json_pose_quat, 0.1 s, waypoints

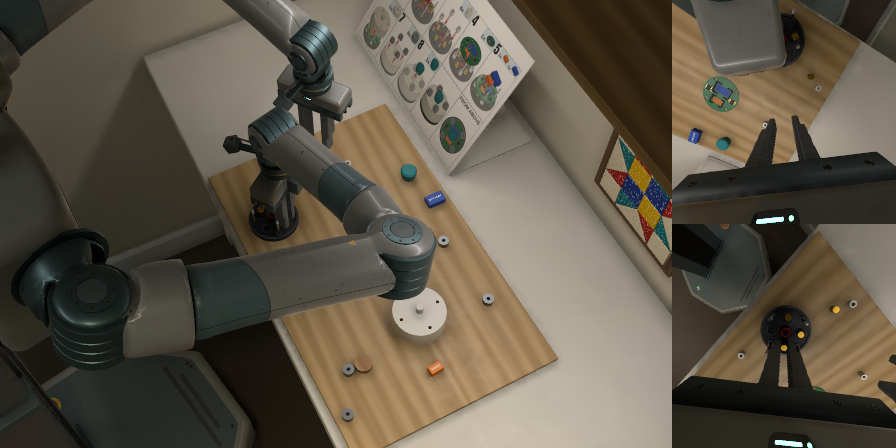R 484 -36 41, -1 -1 -100, 91 42 -1, 12. L 617 34 97, 0 -1 -100, -41 91 -1, 29. Base. Camera 34 -846 1534, 30 42 -86, 79 -61 -2
{"right": {"position": [0.484, -0.036, 0.041], "rotation": [0.002, -0.536, -0.844, 0.004], "gripper": 0.012}, "left": {"position": [0.617, 0.034, 0.097], "rotation": [0.000, 0.209, -0.978, 0.003], "gripper": 0.029}, "base": [0.000, 0.000, 0.000]}

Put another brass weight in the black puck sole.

{"right": {"position": [0.483, -0.036, 0.037], "rotation": [-0.001, -0.536, -0.844, 0.005], "gripper": 0.010}, "left": {"position": [0.617, 0.035, 0.097], "rotation": [0.000, 0.213, -0.977, 0.002]}}
